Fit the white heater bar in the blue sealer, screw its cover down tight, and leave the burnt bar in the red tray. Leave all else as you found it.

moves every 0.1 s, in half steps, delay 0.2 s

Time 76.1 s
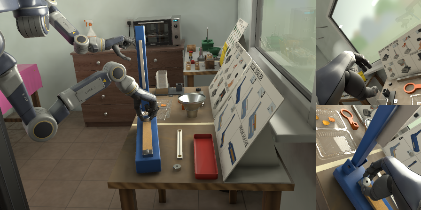C523 R480620515499600499589501546018t516530624i524563626m506564625r490540563l479539557e399597462 L465572595567571522433571478048t515485624i524422625m506421625r490460566l479461559e362512621

R498498498502510500500t501499500i500502500m500502500
R498500498500560500500t501498500i500504500m500503500
R498498498500590500500t501497500i500505500m500504500
R498498498500602500500m500504500
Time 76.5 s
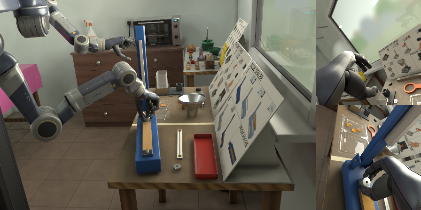C523 R480620515500600500562500579020t515528625i524563626m506564625r490540563l479539556e402596461 L465572596567571522433571478048t515485624i524422625m506421625r490460566l479461559e362512621

R500500498500604498500t499507499i499493499m500495500r500500503l500500503e487492537
R500500498500606498500i500493499m500495500
R500498498500600498500t500507500i500494500
R500496498498556498500t501503499i499498499m500499499
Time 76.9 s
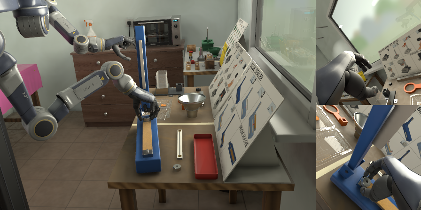C523 R480620515499600500596501527027t516526625i524568626m506568625r490540563l479539557e397597465 L464572596567571522433571478048t515485624i524422625m506421625r490460566l479461559e362512621

R498496498498502500500t503509498i499497499m500497499r500500499l500500499
R498498496500448500500t504514496i499495498m500495498r500500497l501500497
R498498496500410500500t503514496i499494498
R498498498500396500500t502515496i499492498m500494498r500500497
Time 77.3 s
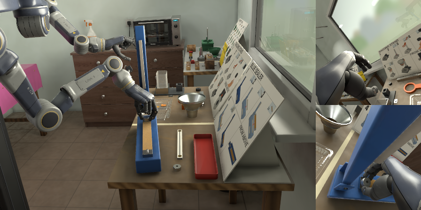C523 R480620516500600500597500476020t514529625i524563626m506565625r490540566l479539560e398594471 L465572596567571522433571478048t515485624i524422625m506421625r490460566l479461559e362512621

R500498500500396500500t500514496r500500497l501500498
R500498500502396500500l500500498
R498498500502400500500t500512497i498493498m499495498
R498496498502438500500t500505499i499498499m500498499r500501500l500500501
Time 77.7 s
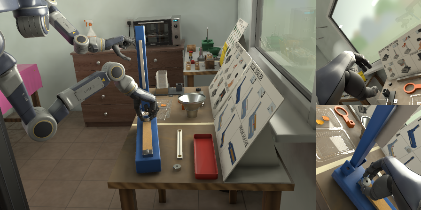C523 R480620515500600499588501548018t516530625i524563626m507564625r490540562l479539556e398597462 L465572595567571522433571478048t515485624i524422625m506421625r490460566l479461559e362512621

R498496498502490500500t501500500i500501500m500501500r500500501
R498498498500542500500t501499500i501502500m501502500
R498498498500582500500t501498500i500504500m500504500
R498498498500598498500t501497500i500505500m500504500
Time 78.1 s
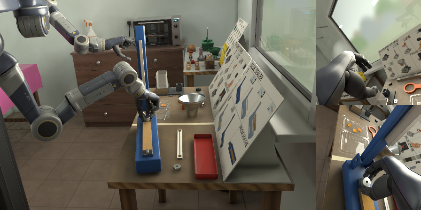C523 R480620515500600500559500581020t516529625i524564626m506564625r490540561l479539556e403596461 L465572596567571522433571478048t515485624i524422625m506421625r490460566l479461559e362512621

R498500498500604498500t500500499i500501500m500501500r500500503l500500502
R500500498500606500500t499507499i499494500m500495500r500500504l500500503e496486547
R502498498500608500500t499507500i499494500m500495500
R498498500498580498500t499500500i499494500m500495500
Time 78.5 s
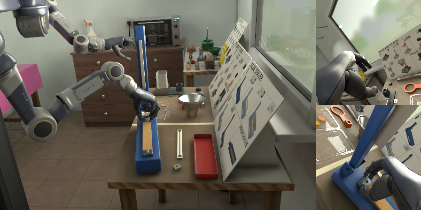C523 R480619515500600500594500535026t517527625i524568626m506568625r490540562l479539556e397597463 L464572596567571522433571478048t515485624i524422625m506421625r490460566l479461559e362512621

R498496498498536498500t501503499i500498499m500499499
Rt502508497i500496498m500497498r500501499l500500499
R498498496t502514496i499495498m499494497r500500497l500500497
Rt502514496i499494498l501500497
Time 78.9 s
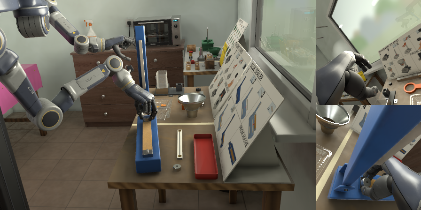C523 R480619516500600500595500469021t514528625i524563626m507565626r490540566l479539559e399593473 L465572596567571522433571478048t515485624i524422625m506421625r490460566l479461559e362512621

R500498496500496498500r500500497
R500498496500488498500i499493498r500500497l501501498
R500498496500458500500l500500498
R500498496500420502500r500500497l500500498
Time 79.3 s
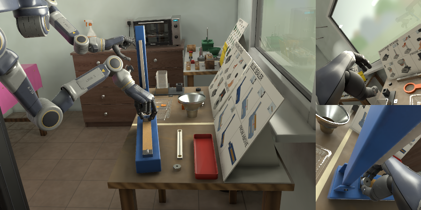C523 R480620516500600500595500470018t515530624i524563625m506564625r491540563l479539556e399593473 L465572596567571522433571478048t515485624i524422625m506421625r490460566l479461559e362512621

R498498496500400500500r500500497l500500498
R498498496502396500500
R498498498502396500500t499513496r499501498l500501498
R498498498502396500500
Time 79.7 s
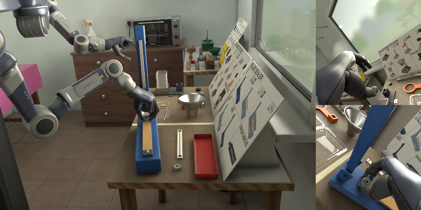C523 R480620515500600499598501522018t517530624i524563625m506563625r491540559l479540554e397597464 L465572596567571522433571478048t515485624i524422625m506421625r490460566l479461559e362512621

R498496498502420500500t499507498i499496499m500498499r500500499
R500496498502468498500t500501500i500499500m500499500r501499501l500499501
R498498498502520500500t501498500i500501500m500501500
R498498498500568500500t500498500i500503500m500503500
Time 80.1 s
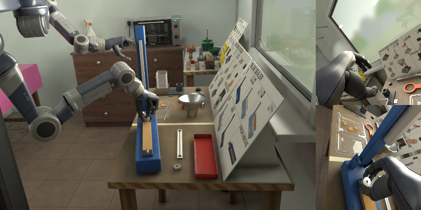C523 R480620515500600499559501581018t516530624i524563625m506564625r490541557l479541552e403596461 L465572596567571522433571478048t515485624i524422625m506421625r490460566l479461559e362512621

R498500498500594500500t500497500i500504500m500503500
R498500498500602500500
R498498500500604500500t498505500i499494500m501496500r499501507l500500506e492490541
R500498500498606500500i499494500
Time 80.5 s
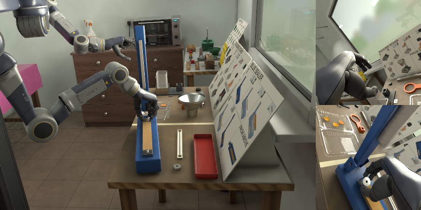C523 R480619515500600500587500550024t517528624i524566626m506566625r491540559l478539553e398597461 L465572596567571522433571478048t515485624i524422625m506421625r490460566l479461559e362512621

R498498500498592498500i499494500
R498498498498544498500t501503499i500498499m499500500
R498500496500488500500t503508498i499496499m499498499r500500499l501500500
R498500496500438502500t504513496i499494498m499495498r500500497l501500497
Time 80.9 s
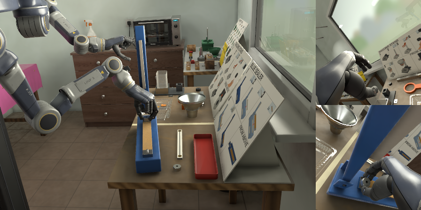C523 R480619515500600500597500476020t514528625i524563626m507564625r490540565l478539559e398594471 L465572596567571522433571478048t515485624i524422625m506421625r490460566l479461559e362512621

R498500496500406500500t503514496m500495498
R498500498500396500500t501514496i499492497m500495498r500500497
R498498498500396500500r500500497l500500498
R498498498502396500500l501501498
